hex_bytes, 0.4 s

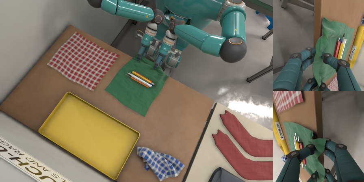R 74 862 484, -31 77 -56, 38 64 66, 0, tips 0 -7 143, 12 4 144, -12 4 144. L 166 863 432, -32 76 -57, -38 -65 -66, 0, tips 0 8 143, 12 -5 145, -12 -5 145. Base. Camera 1669, 6 95 32, 100 -7 0

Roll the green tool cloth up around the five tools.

8037F57EA7E28117F4FFF80081D7F28008008008007EC7F37FD8137F0800800800FFF80081D8198008028068007FA80A800800800
